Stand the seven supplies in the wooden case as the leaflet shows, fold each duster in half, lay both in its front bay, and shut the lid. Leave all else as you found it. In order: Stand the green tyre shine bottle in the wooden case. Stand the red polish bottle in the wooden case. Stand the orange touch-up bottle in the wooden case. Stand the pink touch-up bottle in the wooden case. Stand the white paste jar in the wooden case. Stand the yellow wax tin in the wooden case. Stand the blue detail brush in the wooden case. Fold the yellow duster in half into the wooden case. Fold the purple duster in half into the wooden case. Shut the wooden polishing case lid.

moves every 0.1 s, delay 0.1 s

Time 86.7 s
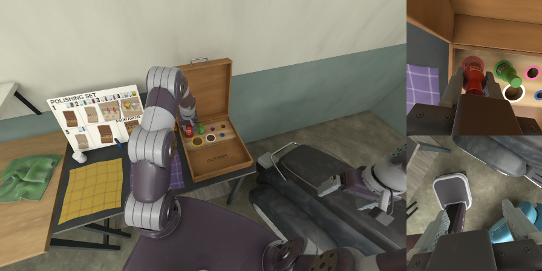C554 R603624282500600501593500464094e559531242 L482676391496599517598500522037e478565338 E521554

L499503501
L499506501
L499508501
L499508500
L499509499
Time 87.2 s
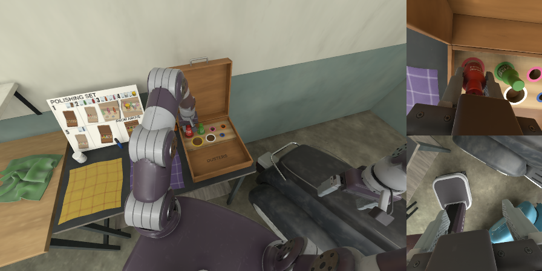C554 R603624282500600501593500464094e559531242 L482678391496599516598500522037e478567339 E521554

L500508499
L500505499
hold
hold
hold
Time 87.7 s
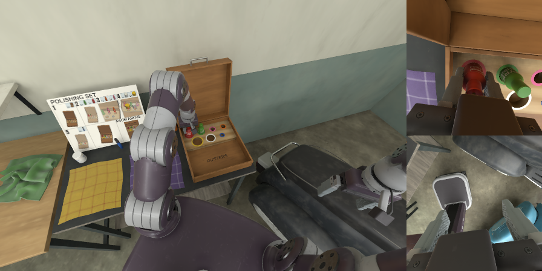C554 R603624282500600501593500464094e559531242 L482682391496599517598500522037e478570340 E521554

L500503499
L500508499
L500509498
L500507499500500500510
L500503499500500500509
hold
